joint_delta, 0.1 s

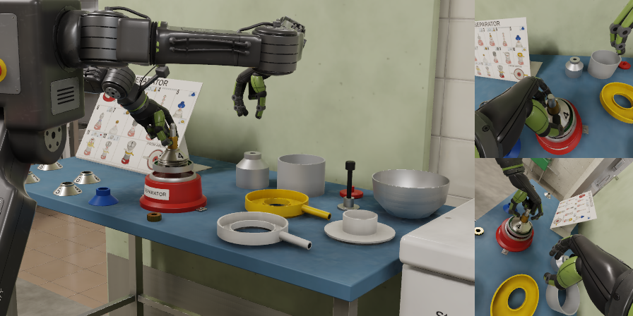R joints 80 70 -76 82 115 -70 -53, 497 -379 238, -1 0 -100, 50 87 0, 38, tips 15 20 124, 24 74 125, 6 73 125, -10 40 66, -21 39 59. L joints 73 -1 -94 93 29 -73 120, 453 -197 153, 4 -48 -88, -99 -12 2, 25, tips 15 -19 107, 16 -73 108, 7 -44 64, -10 -43 57, -22 -41 52. Torso joints 437. Base. Camera -1216 -840 524, 94 27 -22, 28 -96 1

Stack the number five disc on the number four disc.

R500500500500500500500501t501499499i500500500m500500500r500500500l500500500 L534502533525540466484502t501501499i500497499m500500506r500502507l501502505 B500500500
